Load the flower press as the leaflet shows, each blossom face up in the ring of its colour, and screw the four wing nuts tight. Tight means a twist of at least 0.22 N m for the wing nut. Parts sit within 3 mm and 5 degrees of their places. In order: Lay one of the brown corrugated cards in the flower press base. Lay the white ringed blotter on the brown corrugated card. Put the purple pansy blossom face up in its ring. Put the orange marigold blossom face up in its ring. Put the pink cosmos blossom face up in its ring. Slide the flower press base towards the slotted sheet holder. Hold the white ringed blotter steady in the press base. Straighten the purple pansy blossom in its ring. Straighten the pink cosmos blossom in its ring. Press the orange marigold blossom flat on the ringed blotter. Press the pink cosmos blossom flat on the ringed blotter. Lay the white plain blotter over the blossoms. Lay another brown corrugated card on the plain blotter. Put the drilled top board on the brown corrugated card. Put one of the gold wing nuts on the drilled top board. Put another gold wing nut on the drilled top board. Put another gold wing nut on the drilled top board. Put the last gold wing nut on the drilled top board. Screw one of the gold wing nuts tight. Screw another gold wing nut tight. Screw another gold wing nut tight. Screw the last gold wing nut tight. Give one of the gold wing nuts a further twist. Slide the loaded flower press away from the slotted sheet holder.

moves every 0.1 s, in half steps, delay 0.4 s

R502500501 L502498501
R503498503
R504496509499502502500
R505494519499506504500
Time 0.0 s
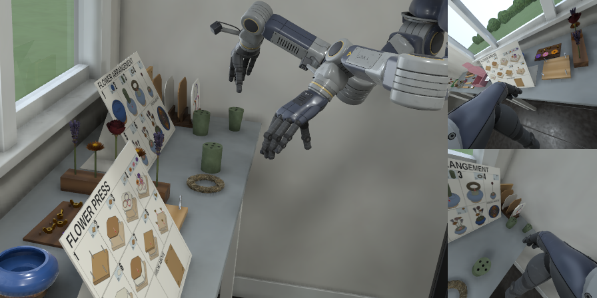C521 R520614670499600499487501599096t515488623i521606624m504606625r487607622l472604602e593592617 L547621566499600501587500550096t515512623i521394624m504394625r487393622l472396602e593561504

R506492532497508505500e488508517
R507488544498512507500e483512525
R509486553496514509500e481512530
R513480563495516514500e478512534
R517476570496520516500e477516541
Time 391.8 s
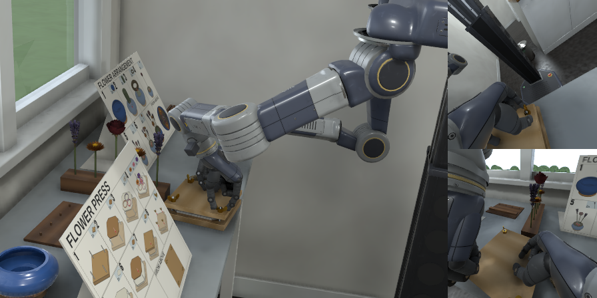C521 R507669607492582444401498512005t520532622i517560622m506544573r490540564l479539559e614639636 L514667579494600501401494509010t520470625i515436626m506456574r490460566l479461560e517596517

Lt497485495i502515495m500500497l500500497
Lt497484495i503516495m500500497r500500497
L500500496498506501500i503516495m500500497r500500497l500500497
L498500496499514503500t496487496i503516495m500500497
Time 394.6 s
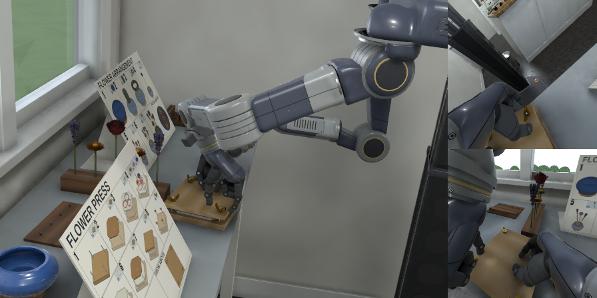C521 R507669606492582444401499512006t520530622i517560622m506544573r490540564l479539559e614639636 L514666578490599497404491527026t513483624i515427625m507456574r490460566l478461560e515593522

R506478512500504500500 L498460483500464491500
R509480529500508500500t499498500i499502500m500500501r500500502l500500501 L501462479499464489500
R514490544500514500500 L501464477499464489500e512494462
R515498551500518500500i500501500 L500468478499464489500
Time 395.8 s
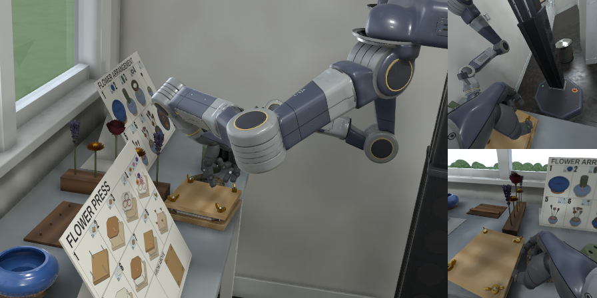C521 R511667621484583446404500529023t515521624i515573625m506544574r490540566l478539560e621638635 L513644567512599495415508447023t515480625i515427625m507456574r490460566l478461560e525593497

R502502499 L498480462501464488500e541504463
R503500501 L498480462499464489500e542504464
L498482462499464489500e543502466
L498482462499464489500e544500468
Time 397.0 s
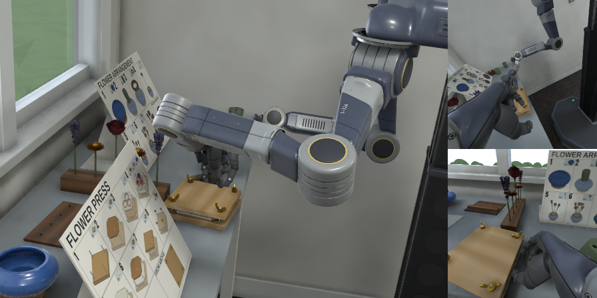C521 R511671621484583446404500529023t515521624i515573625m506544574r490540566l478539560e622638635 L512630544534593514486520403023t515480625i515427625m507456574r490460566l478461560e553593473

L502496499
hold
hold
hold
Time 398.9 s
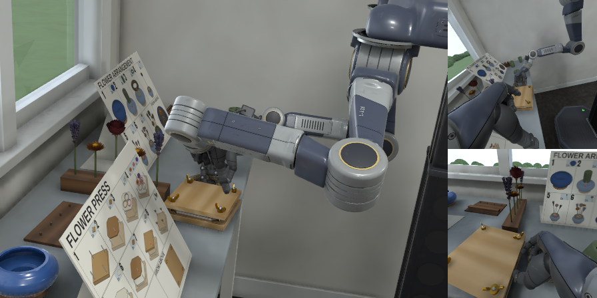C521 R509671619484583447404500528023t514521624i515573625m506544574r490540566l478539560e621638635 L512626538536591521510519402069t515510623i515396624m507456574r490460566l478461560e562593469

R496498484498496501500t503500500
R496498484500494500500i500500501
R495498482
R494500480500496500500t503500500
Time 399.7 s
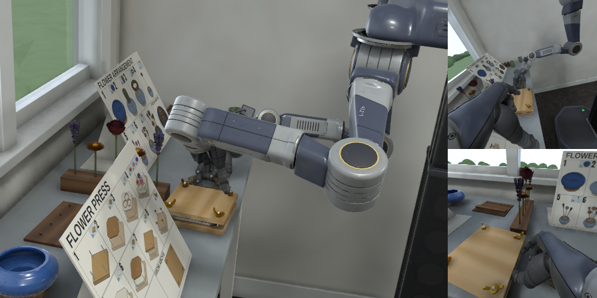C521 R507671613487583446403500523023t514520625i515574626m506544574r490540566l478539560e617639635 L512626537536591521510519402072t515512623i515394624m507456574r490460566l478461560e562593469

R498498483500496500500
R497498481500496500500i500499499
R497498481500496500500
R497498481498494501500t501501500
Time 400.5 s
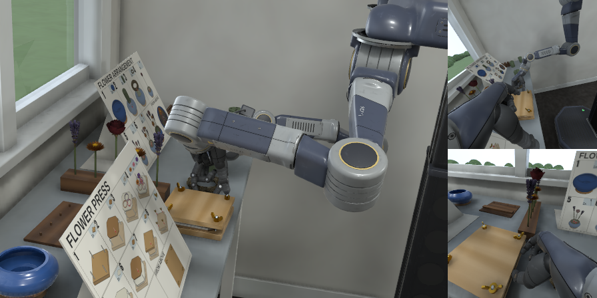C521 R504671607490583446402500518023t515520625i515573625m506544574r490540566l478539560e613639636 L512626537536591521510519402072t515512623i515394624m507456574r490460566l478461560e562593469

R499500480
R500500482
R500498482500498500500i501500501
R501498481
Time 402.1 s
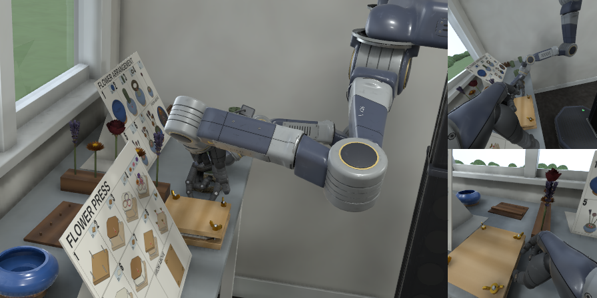C521 R501671596492583445401500515023t514520624i515573626m506544574r490540566l478539560e609639636 L512626537536591521510519402072t515512623i515394624m507456574r490460566l478461560e562593469

hold
Rt503499500i501500500
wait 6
Rt502500501
hold
hold
hold
hold
Rt502500500i499500500
hold
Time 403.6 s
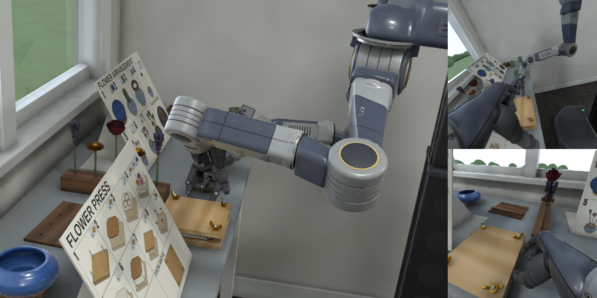C521 R502671596492583445401500515023t515520625i515573625m506544574r490540566l478539560e609639636 L512626537536591521510519402072t515512623i515394624m507456574r490460566l478461560e562593469

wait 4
Ri501500499
Rt504499499
R504498498
R503492501501496502500i500499500
R505482504505488506500t503500500i500499501
R506472511512480510500
R506468515517476511500t499501501
R506468512518472513500t498500501
R511470503519470515500
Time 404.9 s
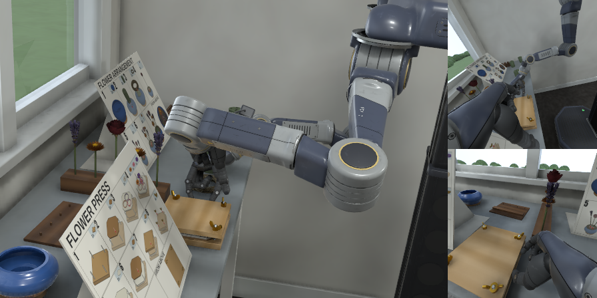C521 R502670596493584446401499512024t516520624i515573625m506544574r490540566l478539560e608639636 L512626537536591521510519402072t515512623i515394624m507456574r490460566l478461560e562593469

R514472493519470515500
R517476485519472515500t499500500
R511486487
hold
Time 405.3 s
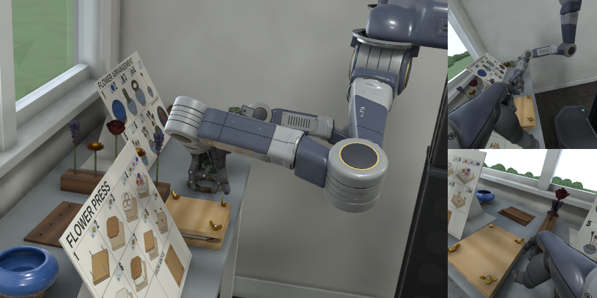C521 R503664599494589455401489492023t516520625i515573626m506544574r490540566l478539560e607639636 L512626537536591521510519402072t515512623i515394624m507456574r490460566l478461560e562593469

R503500501500500500500
hold
hold
R504496495502496504500
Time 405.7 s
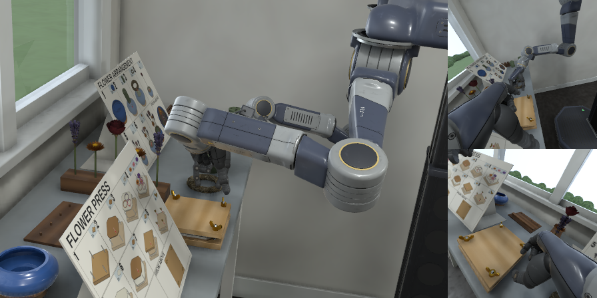C521 R505660596493593464405483476023t515520625i515573626m506544574r490540566l478539560e607639636 L512626537536591521510519402072t515512623i515394624m507456574r490460566l478461560e562593469

R510492488505490506500
R515488476511482508500
R520488465516476510500
R523488454518474513500
R530490449519472515500
R538492451519470515500
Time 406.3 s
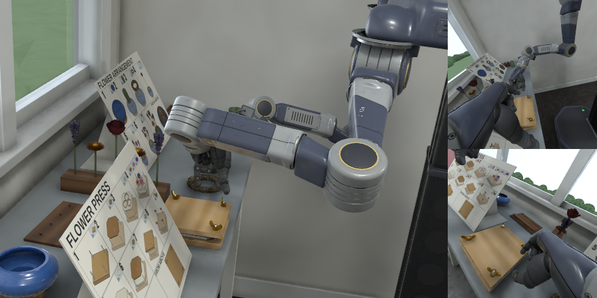C521 R506660595492594466406481472023t515520625i515573626m506544574r490540566l478539560e607639636 L512626537536591521510519402072t515512623i515394624m507456574r490460566l478461560e562593469

R542496455519470515500
R544500459519472515500
R544502464518472513500
R541506465518470513500
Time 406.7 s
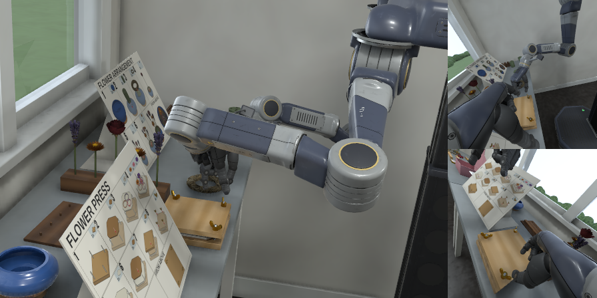C521 R510658586489597477415478452023t515520625i515573626m506544574r490540566l478539560e607639636 L512626537536591521510519402072t515512623i515394624m507456574r490460566l478461560e562593469

R536510470519470515500
R531512473519472515500
R525514478519472515500
R516518483518470513500
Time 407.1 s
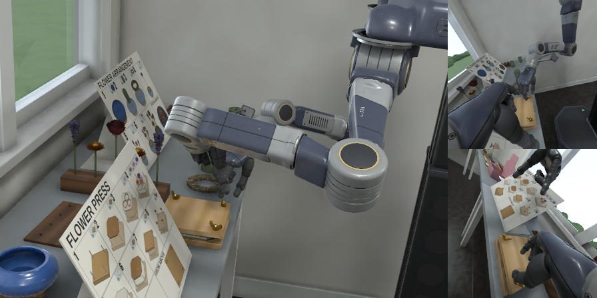C521 R519657577482598488430478432023t515520625i515573626m506544574r490540566l478539560e610639637 L512626537536591521510519402072t515512623i515394624m507456574r490460566l478461560e562593469

R508520489518472513500
R500524496519472515500
R495526498519472515500
R491530500518472513500
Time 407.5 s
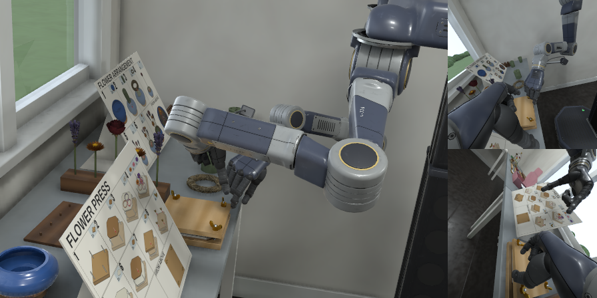C521 R525660572473596497450483415023t515520625i515573626m506544574r490540566l478539560e611639637 L512626537536591521510519402072t515512623i515394624m507456574r490460566l478461560e562593469

R492530502515474512500
R493522504512482510500
R496514502507490505500
hold
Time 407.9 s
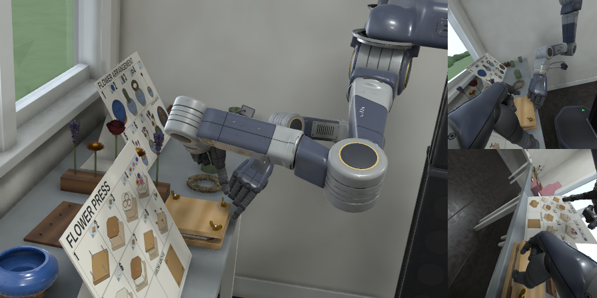C521 R525665570462593504471492405023t515520625i515573626m506544574r490540566l478539560e609639637 L512626537536591521510519402072t515512623i515394624m507456574r490460566l478461560e562593469

R503502501501498502500
hold
hold
hold
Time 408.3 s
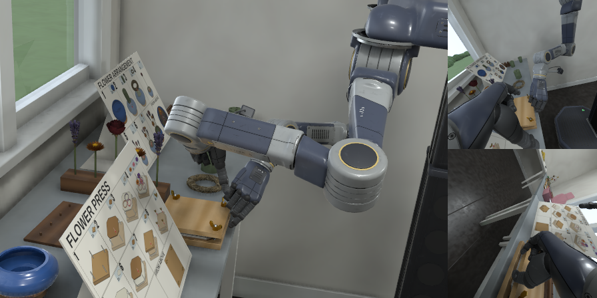C521 R522671570456589507485500401023t515520625i515573626m506544574r490540566l478539560e608639637 L512626537536591521510519402072t515512623i515394624m507456574r490460566l478461560e562593469

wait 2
R501498502
R496498502
R492498502
R489500501
R488500502
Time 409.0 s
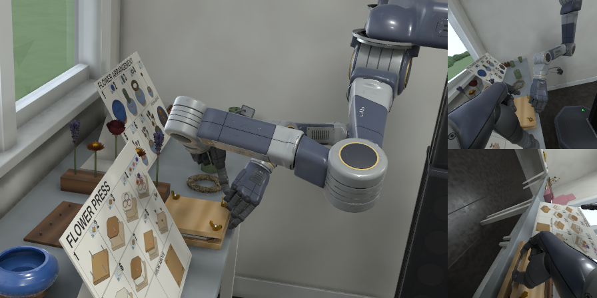C521 R522671570455589507486500401023t515520625i515573626m506544574r490540566l478539560e608639637 L512626537536591521510519402072t515512623i515394624m507456574r490460566l478461560e562593469

R488498502
R484498504i499501500
R480498506498502501500t498501500
R480498506t497501500
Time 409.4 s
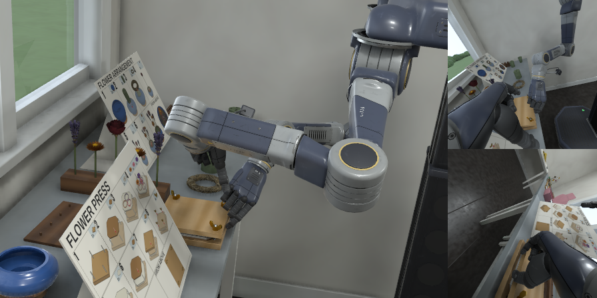C521 R520671570455589507486500401023t516520625i515573626m506544574r490540566l478539560e606639636 L512626537536591521510519402072t515512623i515394624m507456574r490460566l478461560e562593469

R480498506
R482498505t496500499
R483496507t496500499
R483496507
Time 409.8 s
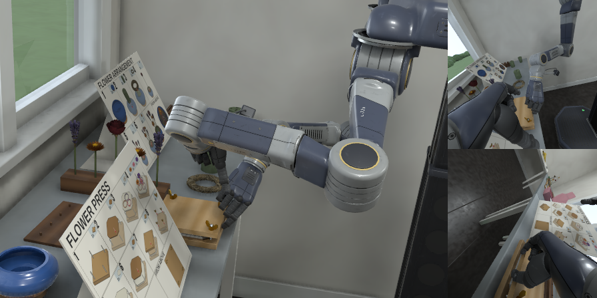C521 R517671570455589507485500401023t517520625i515573626m506544574r490540566l478539560e604638636 L512626537536591521510519402072t515512623i515394624m507456574r490460566l478461560e562593469

R484498504
R484498504500498500500t497500500
R484498504
R480498506t496500500
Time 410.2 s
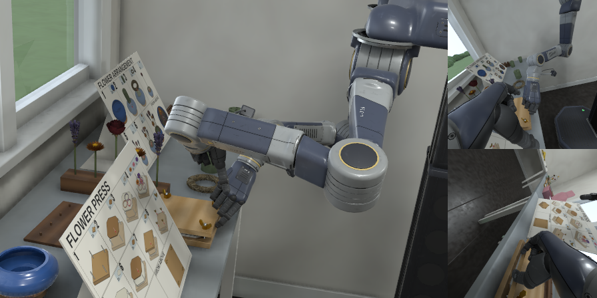C521 R514671571455589506485500401023t516521624i515573625m506544574r490540566l478539560e601638636 L512626537536591521510519402072t515512623i515394624m507456574r490460566l478461560e562593469

R482498505
R482498505
R484498504
R484498504
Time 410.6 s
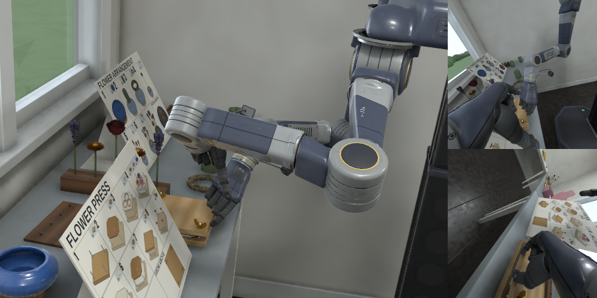C521 R511671571456590506486500401023t516521624i515573625m506544574r490540566l478539560e598637635 L512626537536591521510519402072t515512623i515394624m507456574r490460566l478461560e562593469

R484496504
R482498505
R484498504
R485498506
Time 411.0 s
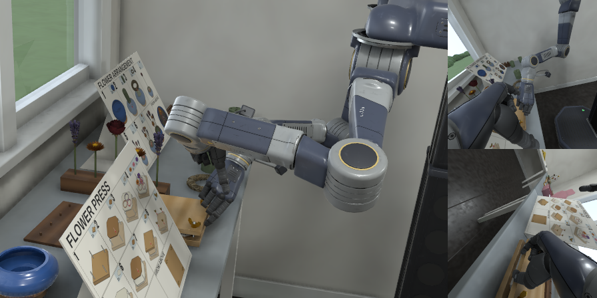C521 R507671572456590506486500401023t515520624i515573625m506544574r490540566l478539560e595637635 L512626537536591521510519402072t515512623i515394624m507456574r490460566l478461560e562593469

R485498506
R482498505t498500500
R482498505
R482498505i500500499
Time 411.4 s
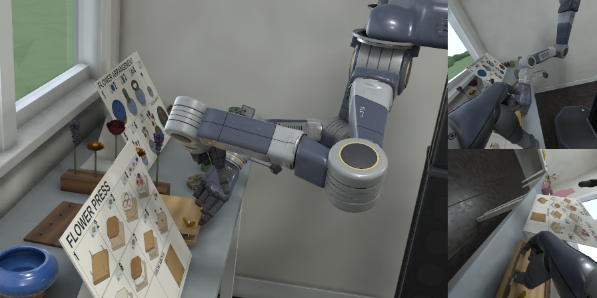C521 R504671572456590506486500401023t514520624i515573625m506544574r490540566l478539560e593636635 L512626537536591521510519402072t515512623i515394624m507456574r490460566l478461560e562593469

R485498506
R485498506t499500500
R485498506
R487498505i499501501
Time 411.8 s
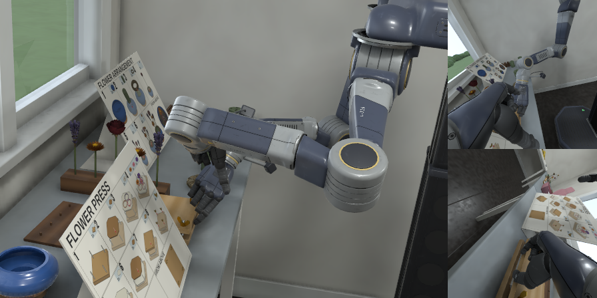C521 R501671573456590506486500401023t514520624i515573625m506544574r490540566l478539560e590635634 L512626537536591521510519402072t515512623i515394624m507456574r490460566l478461560e562593469

hold
R497498504
hold
hold
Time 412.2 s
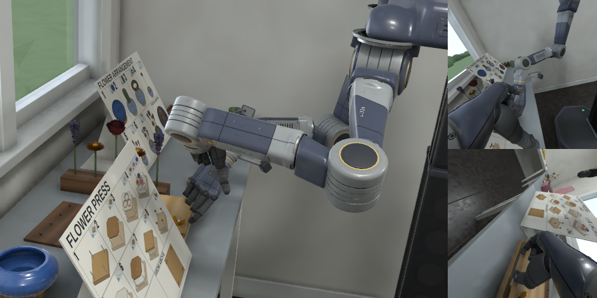C521 R498671573456589506486500401023t514520624i515573624m506544574r490540566l478539560e588635634 L512626537536591521510519402072t515512623i515394624m507456574r490460566l478461560e562593469

Rt500500501
hold
hold
hold
Rt500499499
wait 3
Ri499500500
Rt501501500
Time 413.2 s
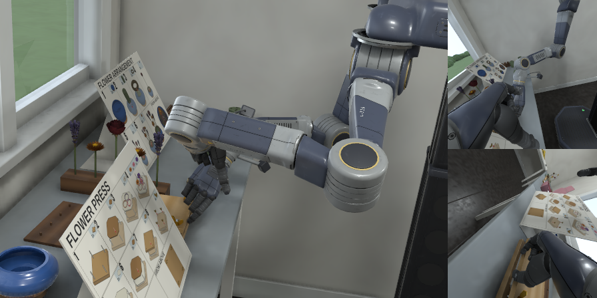C521 R498671573456589506486500401023t514521625i515573625m506544574r490540566l478539560e587634634 L512626537536591521510519402072t515512623i515394624m507456574r490460566l478461560e562593469

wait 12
R499498503t500499500i499501500
R503496501t500490500i499511500
R512492501t500482500i499522499
R522486504496502500500t500476500i499533497
R531480508493506499500t500477499i501524497
R533470519487512498500t500484498i501511498
